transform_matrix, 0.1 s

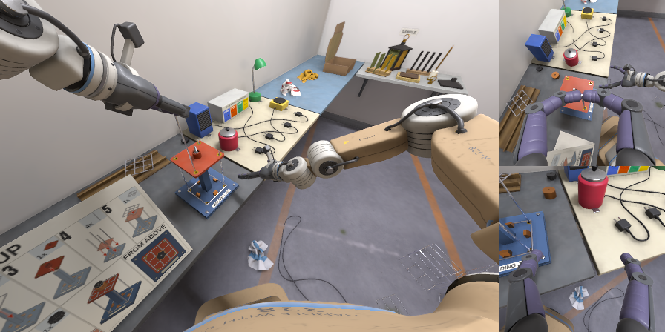R 529 -146 81, 73 29 -61, 37 -93 0, 126, tips 0 -72 146, 0 71 147. L 463 59 377, 61 -40 -69, -56 -83 -2, 0, tips 0 8 129, 0 -7 129. Base. Camera 101 -19 557, 68 -16 -72, -23 -97 0
right matrix: 0.570 0.371 0.733 0.529 0.225 -0.929 0.295 -0.146 0.790 -0.003 -0.613 0.081; gripper: 0.126; thumb: 0.000 -0.072 0.146; index: 0.000 0.071 0.147
left matrix: 0.562 -0.562 0.607 0.463 -0.398 -0.827 -0.398 0.059 0.725 -0.018 -0.688 0.377; gripper: 0.000; thumb: 0.000 0.008 0.129; index: 0.000 -0.007 0.129
base: 0.000 0.000 0.000

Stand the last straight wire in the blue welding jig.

right matrix: 0.570 0.371 0.733 0.529 0.225 -0.929 0.294 -0.146 0.790 -0.003 -0.613 0.081
left matrix: 0.569 -0.562 0.600 0.462 -0.399 -0.827 -0.396 0.058 0.719 -0.014 -0.695 0.374; thumb: 0.000 0.005 0.127; index: 0.000 -0.002 0.127
